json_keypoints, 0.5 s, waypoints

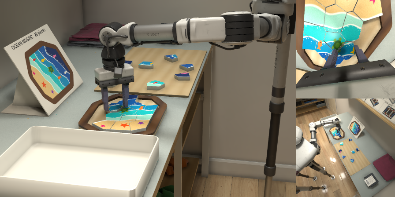R 787 113 43, 0 0 -100, 97 25 -1, 53. Base. Camera 939 1526 626, -16 -91 -37, -98 18 -2
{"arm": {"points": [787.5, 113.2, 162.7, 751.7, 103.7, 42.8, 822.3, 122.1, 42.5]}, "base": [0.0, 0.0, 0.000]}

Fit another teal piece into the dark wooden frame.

{"arm": {"points": [786.7, 114.4, 162.1, 743.6, 102.9, 42.4, 828.7, 125.1, 41.9]}, "base": [0.0, 0.1, 0.000]}
